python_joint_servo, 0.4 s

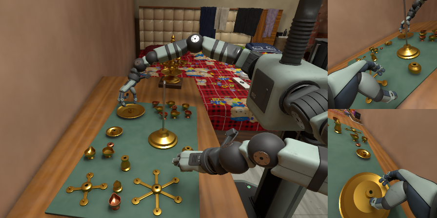R joints 108 28 36 56 7 -41 -49, 659 -211 58, -16 26 -95, 87 49 -1, 44, tips 12 11 105, 20 67 105, 5 69 105, -8 34 56. L joints 146 88 36 128 44 -8 -51, 409 237 87, -12 -48 -87, -97 26 -1, 56, tips 13 -5 105, 20 -74 105, 5 -74 105, -8 -34 56. Torso joints 618. Base. Camera 508 693 547, -2 -87 -50, -100 1 2
right.servo_j([1.885, 0.495, 0.636, 0.969, 0.121, -0.716, -0.852])
right.gripper.move(0.044)
right.move_thumb(0.012, 0.011, 0.105)
right.move_index(0.020, 0.067, 0.105)
right.move_middle(0.005, 0.069, 0.105)
right.move_ring(-0.008, 0.034, 0.056)
left.servo_j([2.549, 1.537, 0.630, 2.241, 0.768, -0.139, -0.887])
left.gripper.move(0.056)
left.move_thumb(0.013, -0.005, 0.105)
left.move_index(0.020, -0.074, 0.105)
left.move_middle(0.005, -0.074, 0.105)
left.move_ring(-0.008, -0.034, 0.056)
torso.move(0.618)
base.move(0.000, 0.000, 0.000)

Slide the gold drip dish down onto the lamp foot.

right.servo_j([1.855, 0.495, 0.639, 0.983, 0.104, -0.680, -0.855])
right.gripper.move(0.036)
right.move_thumb(0.013, 0.018, 0.104)
right.move_index(0.020, 0.063, 0.105)
right.move_middle(0.005, 0.065, 0.105)
right.move_ring(-0.008, 0.034, 0.055)
left.move_ring(-0.008, -0.034, 0.055)
